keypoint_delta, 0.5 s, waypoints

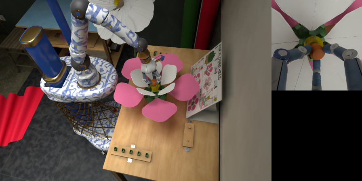R 5 967 729, 23 95 -19, -14 -15 -98, 27, tips 0 -21 146, 19 12 146, -19 10 146. Base. Camera 1933, -9 82 56, 99 11 0

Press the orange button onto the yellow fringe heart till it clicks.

R502502500497498485502502515t500512495i484491492m517492492 B500500500
